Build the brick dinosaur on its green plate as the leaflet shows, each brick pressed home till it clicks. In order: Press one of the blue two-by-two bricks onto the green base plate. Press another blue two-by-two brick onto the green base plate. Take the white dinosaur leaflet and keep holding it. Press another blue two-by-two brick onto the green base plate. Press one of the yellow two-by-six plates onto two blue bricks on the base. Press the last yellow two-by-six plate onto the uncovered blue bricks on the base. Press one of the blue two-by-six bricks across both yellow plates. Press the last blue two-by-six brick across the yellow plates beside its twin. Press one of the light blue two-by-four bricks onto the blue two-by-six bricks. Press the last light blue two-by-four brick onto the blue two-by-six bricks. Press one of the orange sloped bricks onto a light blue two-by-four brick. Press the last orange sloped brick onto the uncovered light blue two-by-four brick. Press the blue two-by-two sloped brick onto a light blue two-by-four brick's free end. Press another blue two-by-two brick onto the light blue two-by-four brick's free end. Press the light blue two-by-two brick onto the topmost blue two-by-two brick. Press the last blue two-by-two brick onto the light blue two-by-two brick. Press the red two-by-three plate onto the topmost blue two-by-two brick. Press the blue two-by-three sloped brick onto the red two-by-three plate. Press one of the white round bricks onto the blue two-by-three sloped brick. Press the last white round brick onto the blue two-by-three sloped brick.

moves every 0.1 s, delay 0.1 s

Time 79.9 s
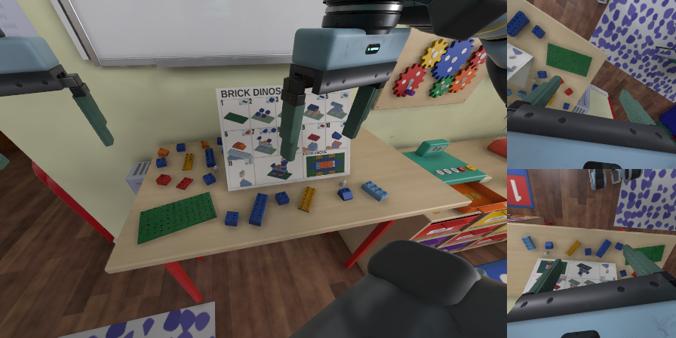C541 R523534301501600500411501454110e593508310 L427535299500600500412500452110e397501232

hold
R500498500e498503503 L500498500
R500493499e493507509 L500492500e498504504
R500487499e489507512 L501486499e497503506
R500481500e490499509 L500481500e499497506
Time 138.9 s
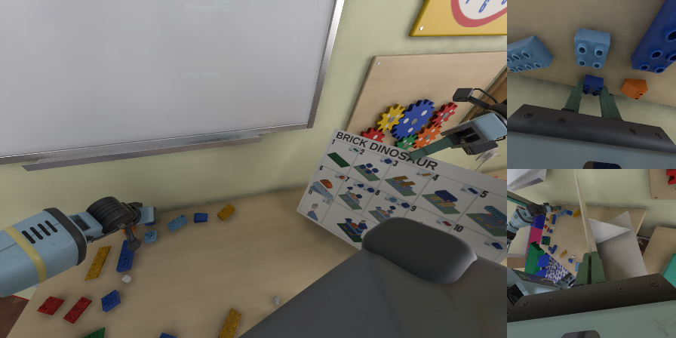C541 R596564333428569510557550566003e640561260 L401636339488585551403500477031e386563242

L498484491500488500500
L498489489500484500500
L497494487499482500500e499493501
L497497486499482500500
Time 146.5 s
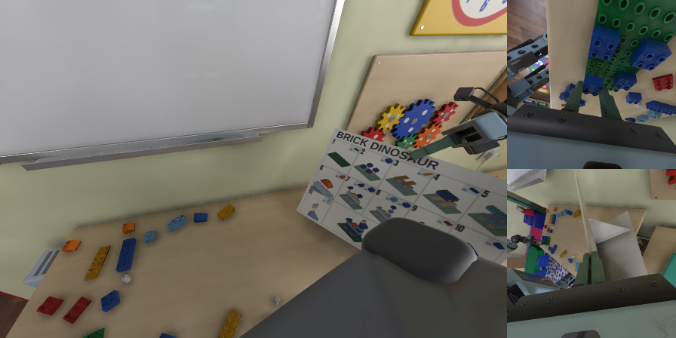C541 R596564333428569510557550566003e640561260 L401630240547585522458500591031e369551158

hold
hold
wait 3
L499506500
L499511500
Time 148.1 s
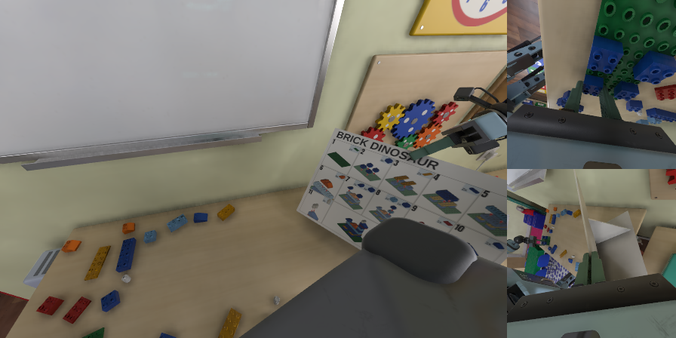C541 R596564333428569510556550566003e640561260 L401635240547585523457500590031e369552160

L500502500500500500500
hold
hold
L501506500
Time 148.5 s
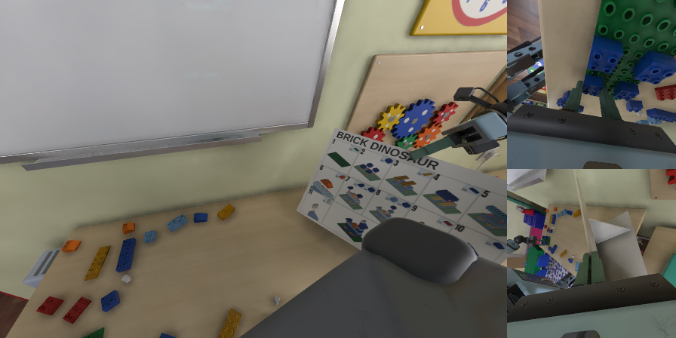C541 R596564333428569510557550566003e640561260 L401635240547586522457500590031e369552160

L501509500
L501510501499500501500
L502510501
hold
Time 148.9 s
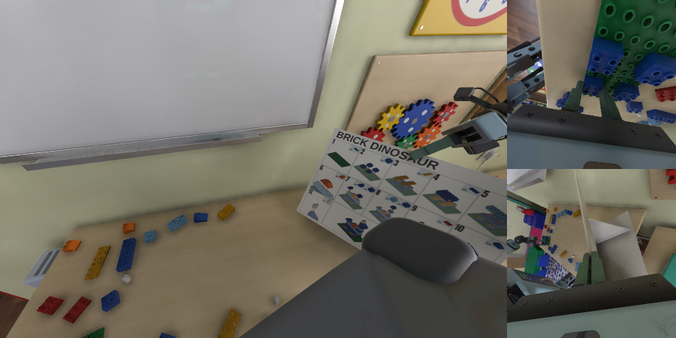C541 R596564333428569510556550566003e640561260 L401636241547586522457500590031e368553161

L501509500
L500505500500500500500
L500501499
L500500499
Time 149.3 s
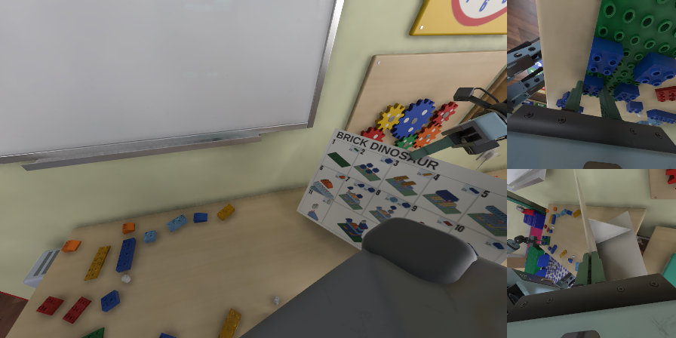C541 R596564333428569510557550566003e640561260 L401636240547586522457500590031e369553161

L500500500
hold
hold
L500500500500500500513
hold
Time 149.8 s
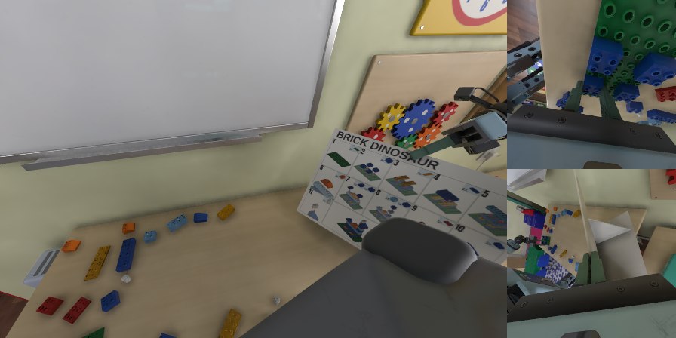C541 R596564333428569510557550566003e640561260 L401636240547586522457500590031e369553160

hold
hold
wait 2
L499489501
L497480505500501501500
